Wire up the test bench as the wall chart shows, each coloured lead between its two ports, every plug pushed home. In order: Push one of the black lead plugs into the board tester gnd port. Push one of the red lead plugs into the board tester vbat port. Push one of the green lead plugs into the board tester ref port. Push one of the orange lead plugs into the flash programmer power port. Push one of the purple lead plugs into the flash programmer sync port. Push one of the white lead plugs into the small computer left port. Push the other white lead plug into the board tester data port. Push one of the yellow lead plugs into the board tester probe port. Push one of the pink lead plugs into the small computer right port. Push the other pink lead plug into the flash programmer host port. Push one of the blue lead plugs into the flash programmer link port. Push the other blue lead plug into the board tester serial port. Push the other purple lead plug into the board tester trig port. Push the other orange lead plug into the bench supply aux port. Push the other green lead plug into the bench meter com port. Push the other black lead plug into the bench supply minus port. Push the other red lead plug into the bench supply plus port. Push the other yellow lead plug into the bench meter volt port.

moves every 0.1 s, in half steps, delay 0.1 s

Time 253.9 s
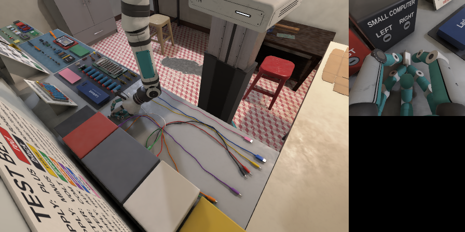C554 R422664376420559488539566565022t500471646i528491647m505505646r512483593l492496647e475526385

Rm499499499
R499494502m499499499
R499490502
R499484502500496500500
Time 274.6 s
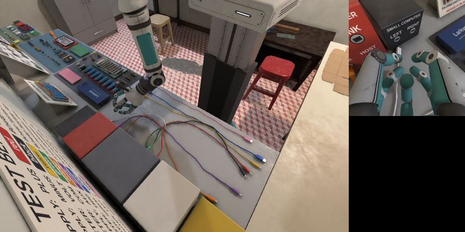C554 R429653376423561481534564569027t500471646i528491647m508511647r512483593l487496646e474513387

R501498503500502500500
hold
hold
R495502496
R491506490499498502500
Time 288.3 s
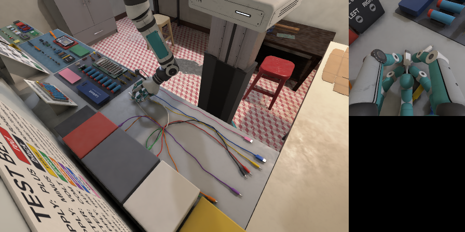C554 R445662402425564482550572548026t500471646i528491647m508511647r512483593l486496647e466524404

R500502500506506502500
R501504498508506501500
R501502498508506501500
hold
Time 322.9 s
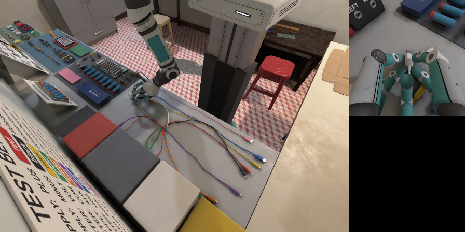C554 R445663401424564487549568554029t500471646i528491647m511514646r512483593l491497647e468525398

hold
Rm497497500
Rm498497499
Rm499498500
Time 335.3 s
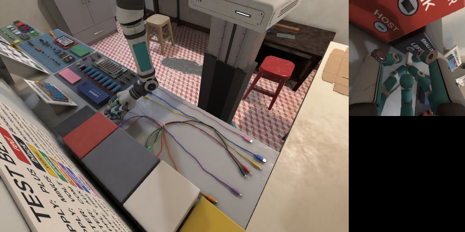C554 R417657373419550469458489590024t500471646i528491647m506508647r512483593l494497646e470524394

R499498497
R498498499
R498498499
hold
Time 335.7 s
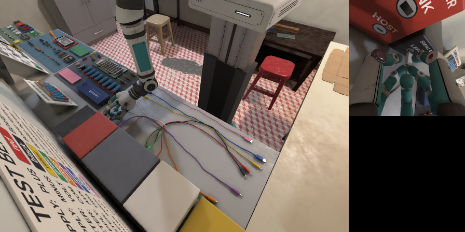C554 R416657372419550469458488590024t500471646i528491647m506508647r512483593l493497646e471524393

hold
R499500497497500503500
R499500497494500506500
R497498497491500507500m499497499
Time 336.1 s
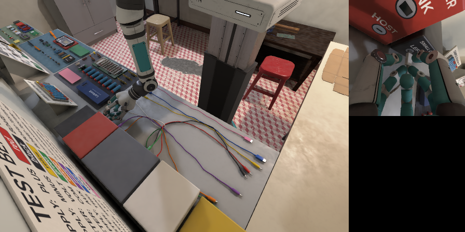C554 R416657372419550469459489590024t500471646i528491647m505509647r512483593l493497646e471524393

R496498499491500507500m499496499
R496498499m500495499
Rm501494499
Rm501494499
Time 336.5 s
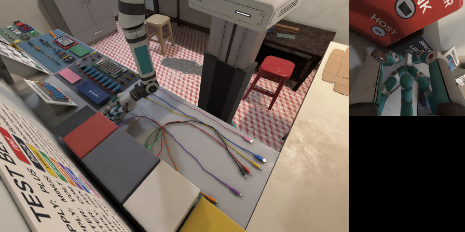C554 R416657372417545467459492591024t500471646i528491647m505508647r512483593l493498646e471528394

Rm501493498
Rm502492497
hold
R495496496497498501500m502492496
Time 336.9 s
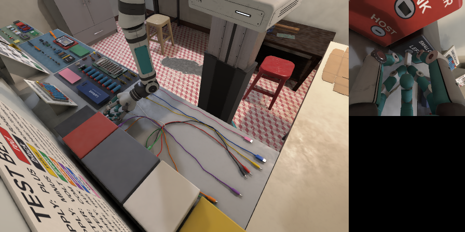C554 R416657372417545467459492591023t500471646i528491647m505507647r512483593l493497646e471528394

R493494495497498503500
R492494493496500505500m501492496
R492494493496500505500m500492496
hold
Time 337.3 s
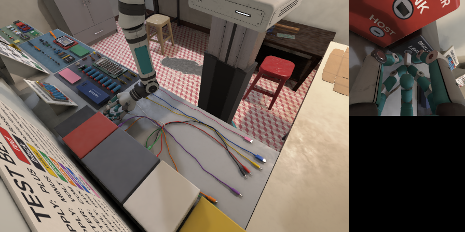C554 R416657371416543466459493591023t500471646i528491647m506507647r512483593l494497645e471528394

Rm500493498
Rm500494499
Rm500495499
Rm500495499
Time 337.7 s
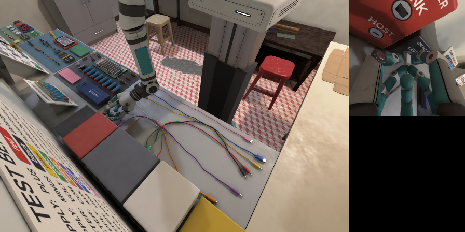C554 R415657371416542466459493591023t500471646i528491647m505507647r512483593l493497645e471529394

hold
Rm500494497
Rm501493497
Rm502494497
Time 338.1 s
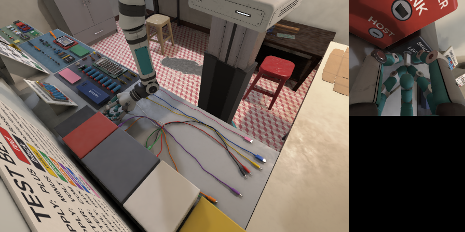C554 R415657371416542466459493591023t500471646i528491647m504507647r512483593l492498646e471529394

R494498494m503494497
R493498491497498501500m503493497
R493496491497498503500m502492497l504501498
R491496490m501491497l506501497
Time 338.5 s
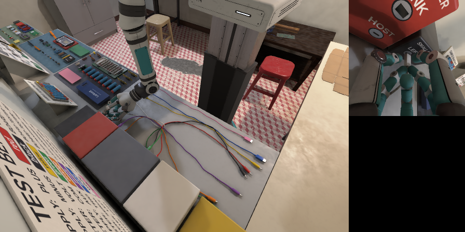C554 R415657371416542465459493591024t500471646i528491647m505508647r512483593l493499645e471529394

Rm501493497l508500496
Rm501493498
Rl509499495
hold
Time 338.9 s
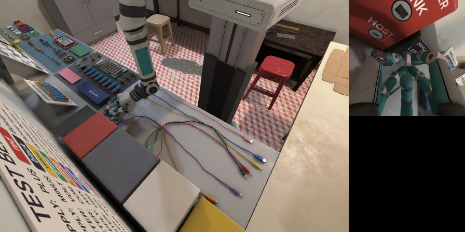C554 R415657371416541465459494591024t500471646i528491647m506508647r512483593l494499645e471530394

hold
R491496489
R492498487
hold
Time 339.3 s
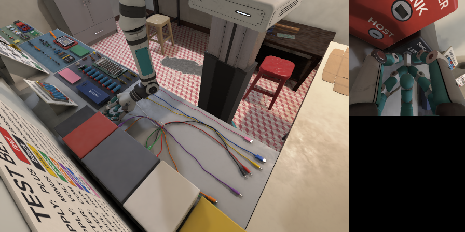C554 R415657371416541465459494591024t500471646i528491647m505508647r512483593l494498645e471530394

R490496486l502501499
R490496486l503501498
R490496486m501496499l505501497
Rl507500497
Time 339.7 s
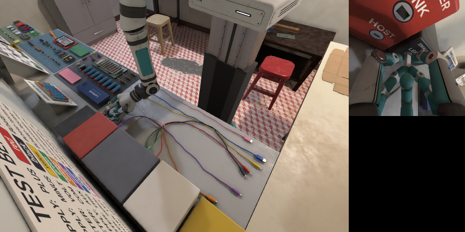C554 R415657370416541466460494591024t500471646i528491647m504509647r512483593l493499645e471530393

Rl507499497
Rl508497497
Rl509497496
hold
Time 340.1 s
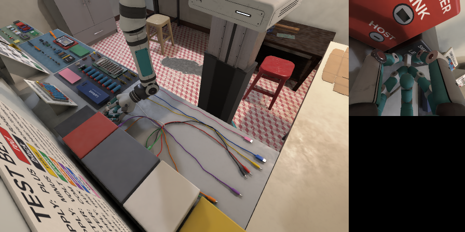C554 R415657370416541465459494591024t500471646i528491647m504509647r512483593l494499645e471530393

R493496491
R493496489l502501498
R491496489l504501497
hold
Rm501497499l508501495
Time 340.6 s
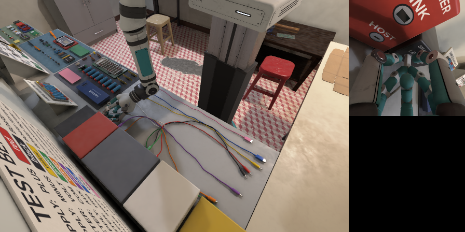C554 R415657370416541465459494591024t500471646i528491647m504509647r512483593l493499645e471530393

Rl509500495
R493496491l509499495
hold
hold
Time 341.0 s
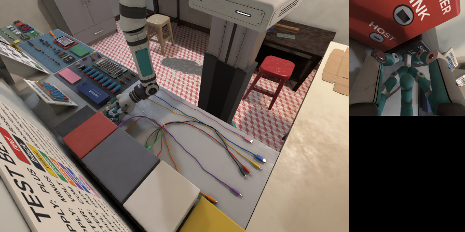C554 R415657369416541465459494591025t500471646i528491647m504510646r512483593l493499645e471530393

R491496490
R491496489
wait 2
R493496495
R497498501497498501500
